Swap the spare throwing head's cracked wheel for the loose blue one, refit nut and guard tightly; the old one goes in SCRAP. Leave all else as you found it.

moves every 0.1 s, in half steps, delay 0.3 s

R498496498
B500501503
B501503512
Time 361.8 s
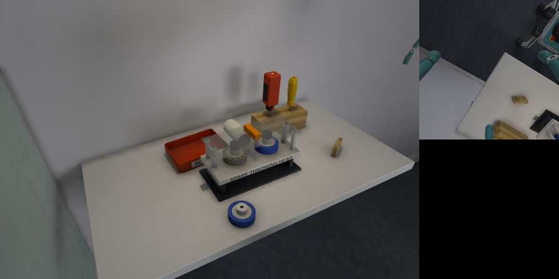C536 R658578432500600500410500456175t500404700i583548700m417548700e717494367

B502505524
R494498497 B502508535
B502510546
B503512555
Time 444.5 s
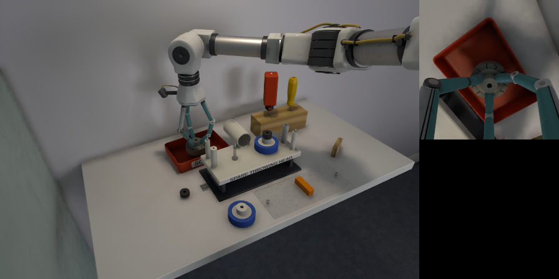C536 R483634433502600500559499581021t500485699i515509699m484509699e569557412

R503504496i479488492m522488491
hold
hold
Rt500512496i484491494m517490493
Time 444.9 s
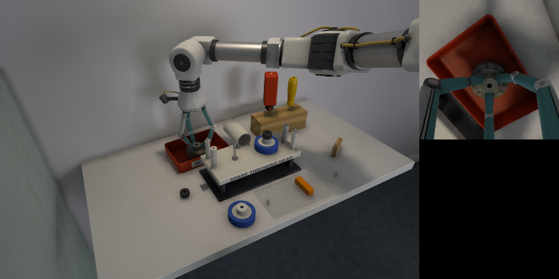C536 R483637433501600501558499581021t500485699i515509699m485509699e569558412

R500498498t500504499i494497498m506497498
Rt500499500i501500500m499500500
Rt500499500i501500500m499501500
Rt500498500i501500500m499501500
Rt500498500i502501500m498501500
Rt500494500i505503500m496502500
Rt500491500i507504500m493504500
Rt500492500m495502500
Rm497501500
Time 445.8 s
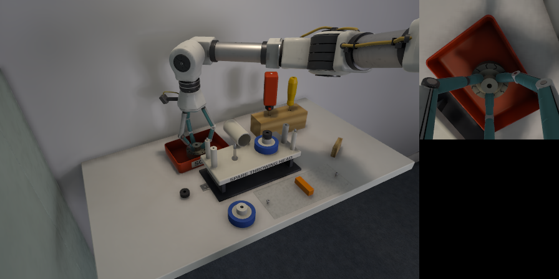C536 R483637433501600501558499581028t500481699i518510699m482511699e569558412

R503494496
R503478496i501500500
R503456496
R501426494
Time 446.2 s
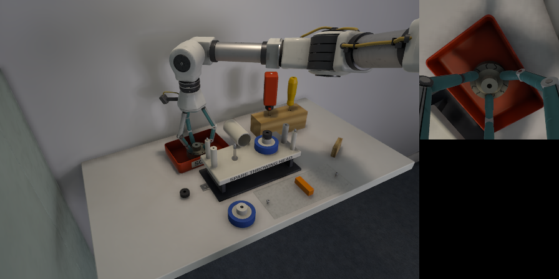C536 R483637433501600501558499581043t500472699i524514700m476514699e569558412

R503402490
R509384479500504500500e508470511
R518378462500508500500
R529386440500512500500
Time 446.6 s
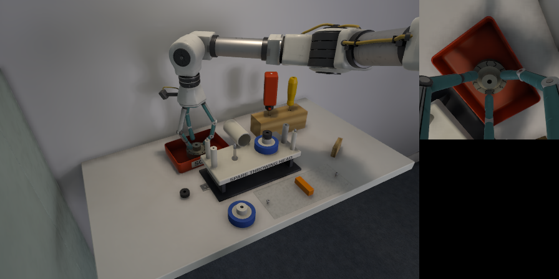C536 R483630433501600501559499581044t500472699i525514700m476514699e570555413

R541404417500514500500
R550434398500518500500
R556462385498522500500
R558490379498524498500
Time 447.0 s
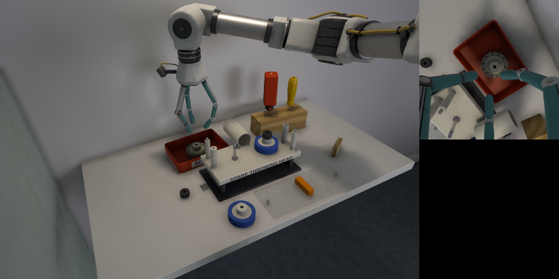C536 R486611426501600501562499578044t500472699i525514700m476514699e574550416

R559506377498524498500
R559516375498522500500
R559520375498522500500
R559524377498522500500
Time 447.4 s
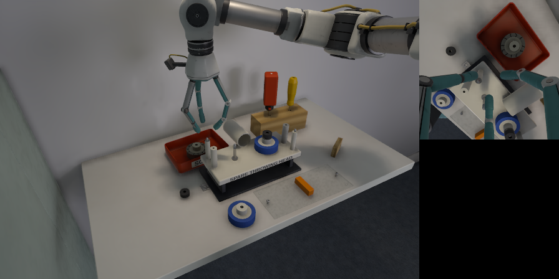C536 R495605408500600501572499570044t500472699i525514700m476514699e582550417

R559526377498524500500
R556538383498526500500
R553550391498526500500
R543570413498524500500
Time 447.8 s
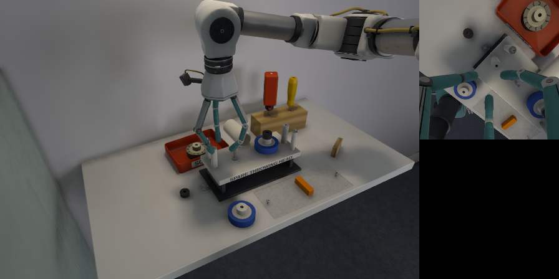C536 R505609387500600501580499560044t500472699i525514700m476514699e586552417

R529580440498522500500
R517576466498518500500
R509558483498514500500
R503534492
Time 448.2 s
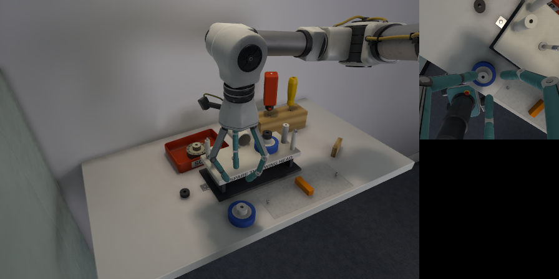C536 R513618370500600501588499548044t500472699i525514700m476514699e588557415

hold
hold
hold
hold
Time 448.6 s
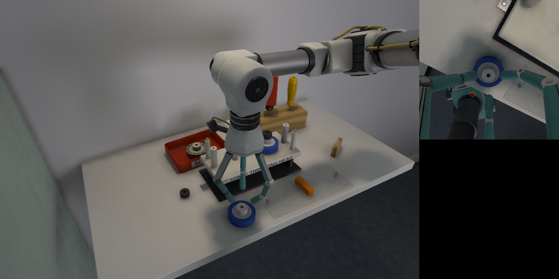C536 R514628368500600500591500541044t500472699i525514700m476514699e589560414

R500512498
R500526498
R501538496
R501542496
R501540496
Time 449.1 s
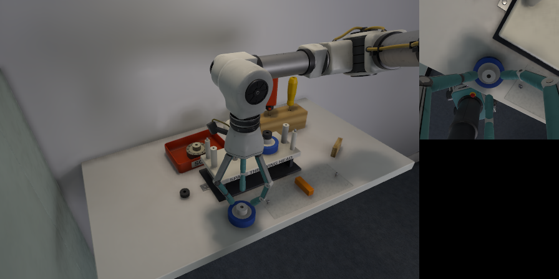C536 R514629368500600500591500541044t500472699i525514700m476514699e589560414

R501532496
R501518496
hold
hold
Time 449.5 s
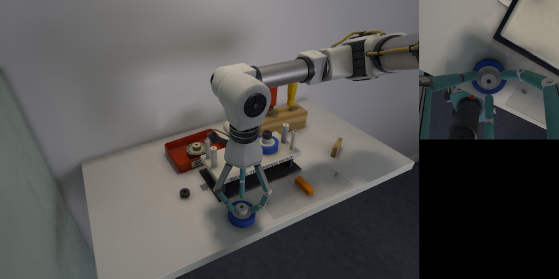C536 R514636368501600500591500541044t500472699i525514700m476514699e590562413

R500498498
hold
hold
hold
Rt500502500i497499500m502499500
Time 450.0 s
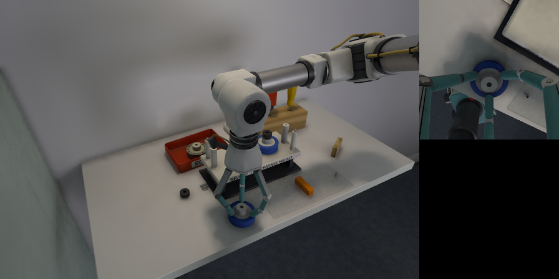C536 R514638368500600500591500541044t500472699i525514700m476514699e590563413

Rt500504500i495498500m504498500
Rt500504500i496498500m504498500
Rt500504500i496497500m504498500
Rt500504500i496497500m504497500
Rt500504500i496497500m504497500
Rt500504500i496498500m504498500
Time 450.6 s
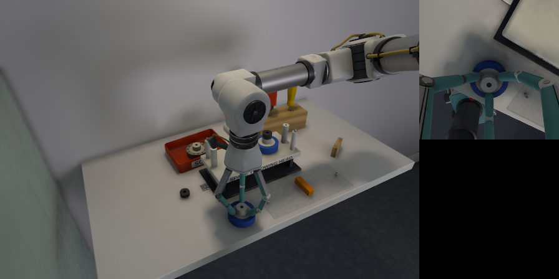C536 R514638368500600500591500541034t500477699i520512700m480512699e590563413

Rt500504500i496498500m504498500
Rt500500501i499500500m501500500
Rt500505498i492496497m508496497
Rt500512496i484491494m515491494
Rt500516494i479488491m521488491
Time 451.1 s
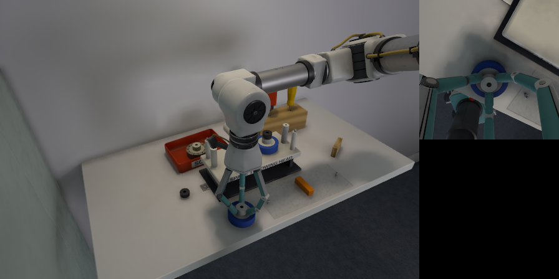C536 R514638368500600500591500541024t500481700i515509700m484509700e590563413

Ri479488491
hold
hold
R501480496i479487491
R500458498
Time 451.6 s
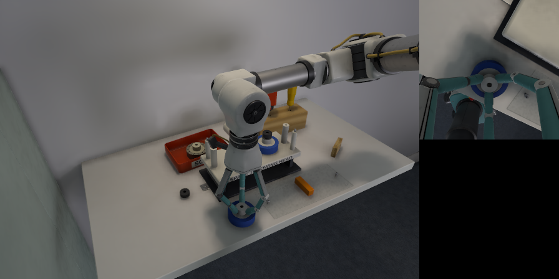C536 R514638368500600500591500541021t500483698i514509699m485508699e590563413

R501426508502496502500
R501402520502490500500
R500388540500482500500
R499388561500474498500m521490492
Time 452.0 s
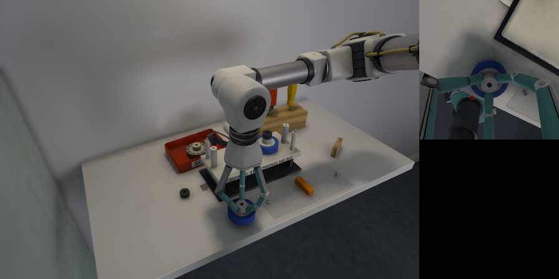C536 R514633368500600500591500541021t500483698i514509699m485508699e590561414

R498400585500466498500
R495414598500458500500
R496426609500454500500
R496434611502454500500
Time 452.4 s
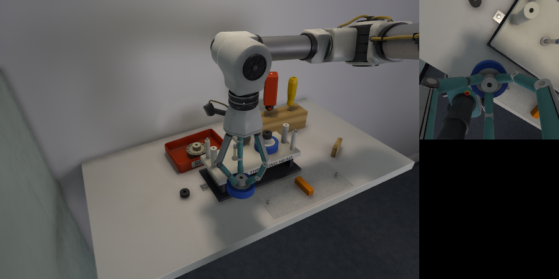C536 R513615377500600500585500553021t500483698i515509699m485508699e592552417

R496452607502456498500
R496470592502460500500
R499498563502472500500
R501518533
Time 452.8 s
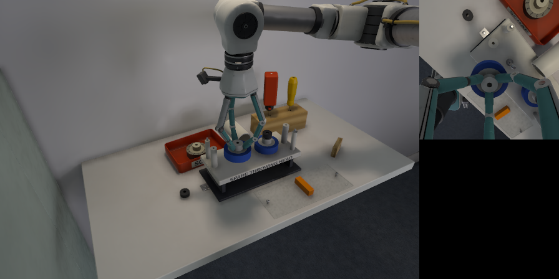C536 R512604396500600500568500573021t500483698i515509699m485508699e597543418

R502522510
hold
hold
hold
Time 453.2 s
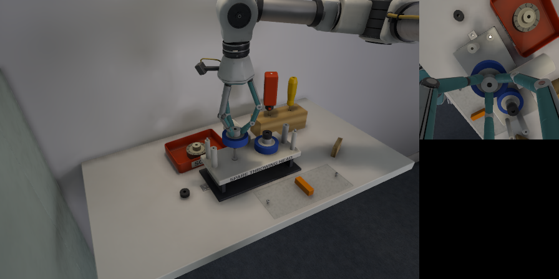C536 R512606405500600501559499581021t500483698i515509699m485508699e599542419

hold
R501498496
R501502496502500500500
R499508494t500513496i479487491m521491492
R501510494
R501510496
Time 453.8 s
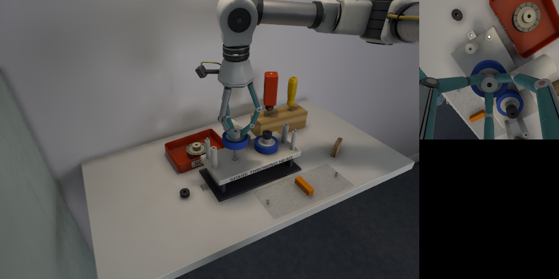C536 R512606405500600501559499581021t500483698i515508699m485508699e599542419

R501510496
R500510498
R501512496
R501510496
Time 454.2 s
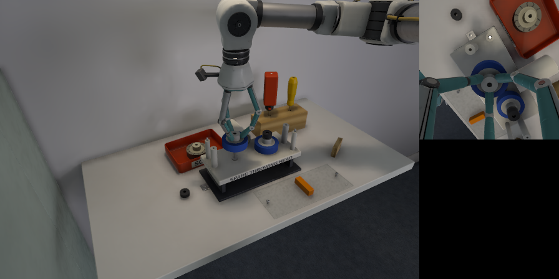C536 R512609405500600502559499581021t500483698i515508699m486509699e599543418

R503510496
R500510498
R500510498
R500512498
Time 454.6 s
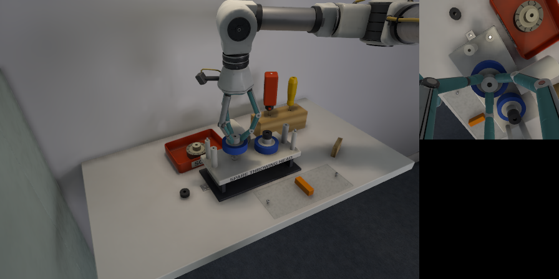C536 R512611405500600502559499581021t500483698i515508699m486509699e599543418

R501512496
R501512496
R501510496
R503510496
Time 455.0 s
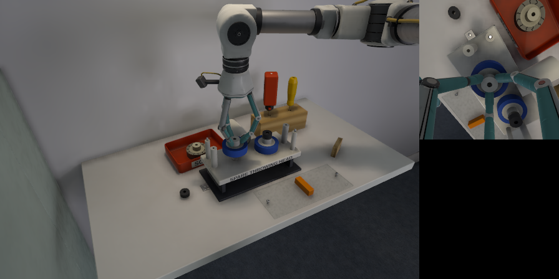C536 R512613405500600502559499581021t500483698i515508699m486509699e599544418

R501510496i478488491m520490493
R501510496
R500510498
R500510498
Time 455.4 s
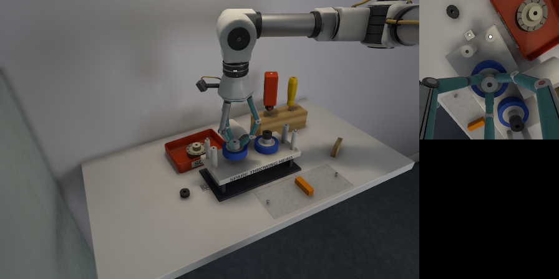C536 R512616405500600502559499581021t500483698i515508699m486509699e600544418

R500510498
R501510496
R501510496
R501508496
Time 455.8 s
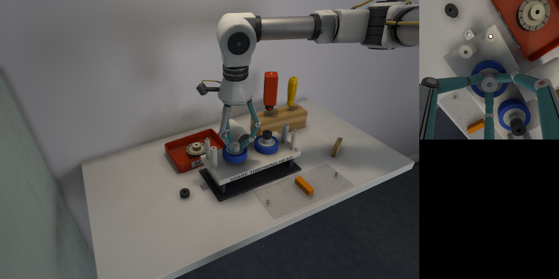C536 R512618405500600502559499581021t500483698i515509699m486509699e600545418

hold
hold
hold
Rt500510497i483491493m516492494
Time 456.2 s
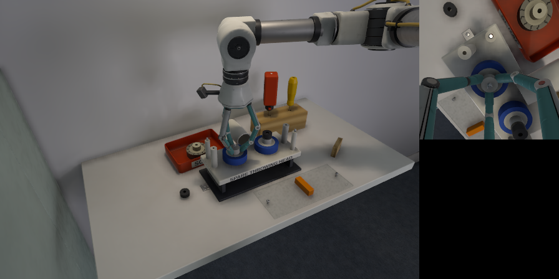C536 R512620405500600502559499581021t500483698i515509699m485509699e600546418

Rt500503499i494497498m505497498
Rt500499500i501500500m499500500
Rt500499500i501500500m499501500
Rt500498500i501500500m499501500
Rt500498500i502501500m499501500
Rt500494500i506503500m495503500
Rt500492501i507504500m493504500
R502498498
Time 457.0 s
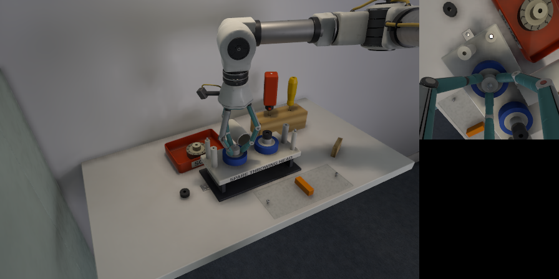C536 R512620405500600502559499581027t500481699i517510700m483510699e600546418

hold
R502496498t500499500
R501480496t500499500m499500500
R499460496
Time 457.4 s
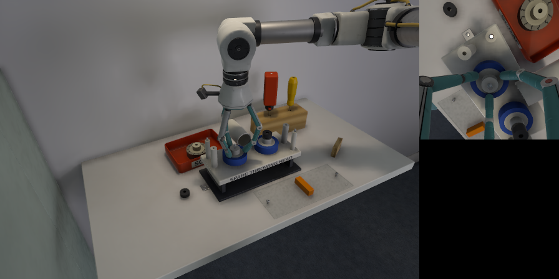C536 R512620405500600502559499581042t500473699i524514700m476514699e600545418

R491434493
R478418487500498498500
R446428470
R416452455
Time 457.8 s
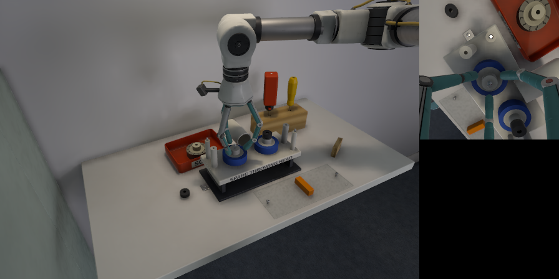C536 R512615405500600502559499581043t500472699i524514700m475514699e599544418

R393480444500496500500
R385498441500496500500
R387518441500496502500
R393538444500496502500
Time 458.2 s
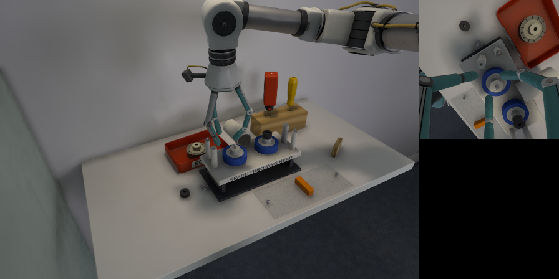C536 R500606399501600501558498582044t500472699i524514700m475514699e584550417

R412570455500496502500
R435592464500494502500
R463604478
R482602487500496502500
